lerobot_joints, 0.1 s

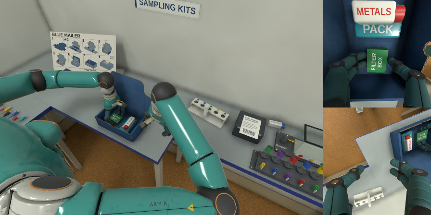R joints 54 68 -30 121 83 -90 -16, 430 -226 157, 16 22 -96, 26 93 25, 59, tips 0 -39 145, 12 38 147, -12 37 146. L joints 73 31 -61 88 70 -94 67, 460 45 26, -4 -1 -100, -100 0 4, 49, tips 0 33 145, 12 -33 146, -12 -32 146. Torso joints 471. Base. Camera 63 -462 724, 59 35 -72, 50 -87 -1
{"right_j1.pos": 53.6, "right_j2.pos": 68.2, "right_j3.pos": -29.9, "right_j4.pos": 120.5, "right_j5.pos": 82.8, "right_j6.pos": -90.1, "right_j7.pos": -16.4, "right_grip.pos": 47, "right_thumb_x.pos": 0.0, "right_thumb_y.pos": -38.6, "right_thumb_z.pos": 145.5, "right_index_x.pos": 11.5, "right_index_y.pos": 37.5, "right_index_z.pos": 146.6, "right_middle_x.pos": -11.5, "right_middle_y.pos": 37.4, "right_middle_z.pos": 146.5, "left_j1.pos": 73.0, "left_j2.pos": 30.9, "left_j3.pos": -61.1, "left_j4.pos": 88.3, "left_j5.pos": 69.8, "left_j6.pos": -93.6, "left_j7.pos": 67.3, "left_grip.pos": 39, "left_thumb_x.pos": 0.0, "left_thumb_y.pos": 33.3, "left_thumb_z.pos": 145.2, "left_index_x.pos": 11.5, "left_index_y.pos": -32.5, "left_index_z.pos": 146.4, "left_middle_x.pos": -11.5, "left_middle_y.pos": -32.5, "left_middle_z.pos": 146.4, "t1.pos": 470.8, "forward.pos": 0.0, "left.pos": 0.0, "turn_left.pos": 0.0}

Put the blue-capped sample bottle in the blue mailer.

{"right_j1.pos": 53.6, "right_j2.pos": 68.2, "right_j3.pos": -29.9, "right_j4.pos": 120.5, "right_j5.pos": 82.8, "right_j6.pos": -90.1, "right_j7.pos": -16.4, "right_grip.pos": 47, "right_thumb_x.pos": 0.0, "right_thumb_y.pos": -38.8, "right_thumb_z.pos": 145.5, "right_index_x.pos": 11.5, "right_index_y.pos": 37.9, "right_index_z.pos": 146.6, "right_middle_x.pos": -11.5, "right_middle_y.pos": 37.9, "right_middle_z.pos": 146.5, "left_j1.pos": 73.3, "left_j2.pos": 31.0, "left_j3.pos": -60.8, "left_j4.pos": 88.6, "left_j5.pos": 70.1, "left_j6.pos": -94.0, "left_j7.pos": 67.5, "left_grip.pos": 40, "left_thumb_x.pos": 0.0, "left_thumb_y.pos": 33.6, "left_thumb_z.pos": 145.2, "left_index_x.pos": 11.5, "left_index_y.pos": -32.2, "left_index_z.pos": 146.4, "left_middle_x.pos": -11.5, "left_middle_y.pos": -32.5, "left_middle_z.pos": 146.4, "t1.pos": 470.8, "forward.pos": 0.0, "left.pos": -0.1, "turn_left.pos": 0.0}
